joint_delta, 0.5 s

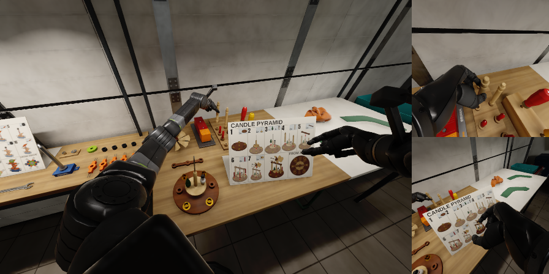R joints 73 22 -50 114 52 -85 89, 462 48 334, 0 64 -77, 100 -1 0, 21, tips 15 21 124, 15 72 126, 6 44 75, -10 40 66, -21 39 59. L joints 55 47 -24 50 44 -47 60, 678 560 170, 58 -35 -74, -52 -86 0, 3, tips 14 -34 124, 18 -61 125, 7 -44 67, -10 -40 59, -21 -39 53. Torso joints 340. Base. Head 44 39. Camera 61 62 602, 55 54 -64, 70 -72 -1

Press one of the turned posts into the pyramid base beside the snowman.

R500500500500500500500501t500500500i500500500m500500500r500500500l500500500 L499501501504500499502497t503486496i500515495m500500496r500499498l500499499 B500500500
